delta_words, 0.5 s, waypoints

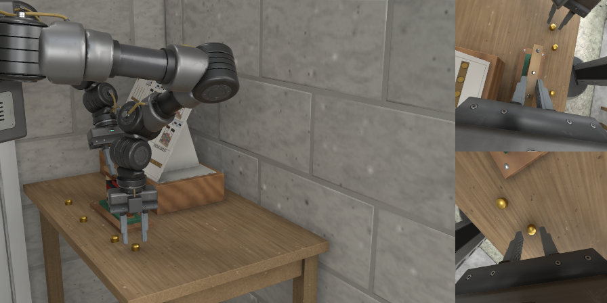R -225 555 1259, 0 100 0, 95 0 30, 34. L -301 455 1476, 25 88 -40, -84 0 -54, 19. Camera 589, 0 26 96, 100 1 0

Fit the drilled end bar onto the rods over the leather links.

R down 18 tipaway 0 close 25 L left 1 down 2 tipaway 0 open 12
